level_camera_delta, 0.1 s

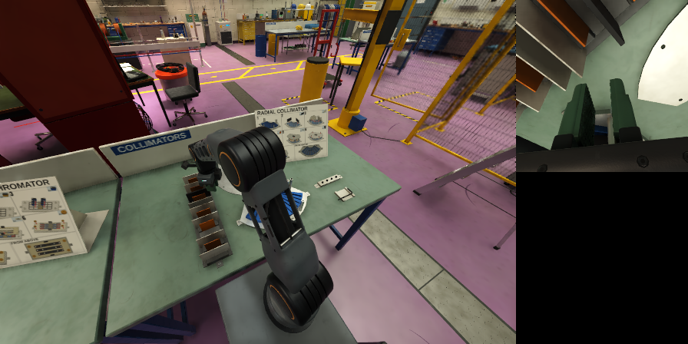R -192 557 474, 1 100 0, 10 0 100, 19. Base. Camera 674, 0 71 71, 100 0 0

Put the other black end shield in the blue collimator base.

R473502512500463501500 B500500500
